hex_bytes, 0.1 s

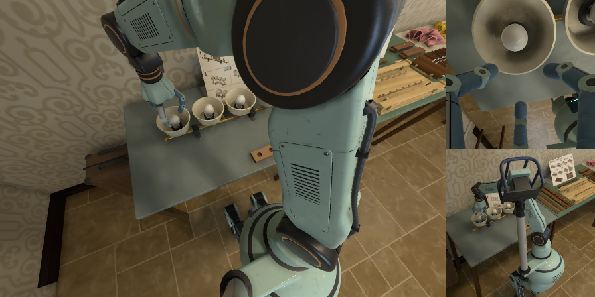R -189 408 354, 0 100 0, 92 0 -40, 64, tips 0 -40 146, 35 20 146, -35 20 146. Base. Head -22 62. Camera 625, 0 88 47, 100 0 0

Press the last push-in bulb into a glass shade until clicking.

79D86F79B80080080082C800800800800800800800800800800800800800800
